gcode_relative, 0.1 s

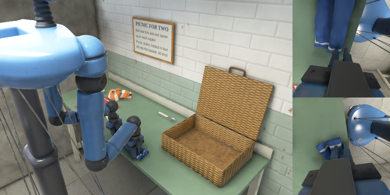R 336 -118 855, 0 0 -100, -100 1 0, 18. L 347 110 855, 0 0 -100, -100 0 0, 18. Base. Camera -274 -946 1772, 57 67 -47, 75 -66 -3

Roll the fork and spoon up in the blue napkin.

T1 G91 G1 X0.4 Y-0.3 Z-4.0 A0.0 B0.0 C0.0 S15.3
T2 G91 G1 X-0.1 Y0.1 Z-4.1
